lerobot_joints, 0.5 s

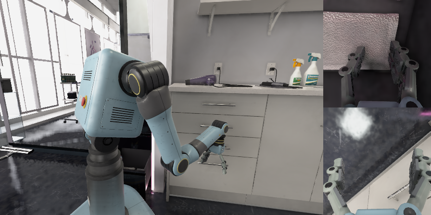R joints 31 0 94 0 -115 0, 498 -241 490, -9 0 -100, 0 100 0, 104. L joints -2 13 53 20 -37 122, 175 365 131, -1 1 -100, -72 -70 0, 44. Torso joints 163. Camera -159 -633 968, 59 78 -20, 80 -60 2
{"right_j1.pos": 30.9, "right_j2.pos": 0.1, "right_j3.pos": 94.1, "right_j4.pos": 0.4, "right_j5.pos": -115.0, "right_j6.pos": 0.1, "right_grip.pos": 100, "left_j1.pos": -2.2, "left_j2.pos": 12.6, "left_j3.pos": 52.6, "left_j4.pos": 19.6, "left_j5.pos": -37.2, "left_j6.pos": 121.9, "left_grip.pos": 43, "t1.pos": 162.7}

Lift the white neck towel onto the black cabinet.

{"right_j1.pos": 30.9, "right_j2.pos": 0.1, "right_j3.pos": 94.1, "right_j4.pos": 0.4, "right_j5.pos": -115.0, "right_j6.pos": 0.1, "right_grip.pos": 100, "left_j1.pos": -0.7, "left_j2.pos": 11.9, "left_j3.pos": 49.4, "left_j4.pos": 19.4, "left_j5.pos": -35.5, "left_j6.pos": 121.3, "left_grip.pos": 43, "t1.pos": 162.6}
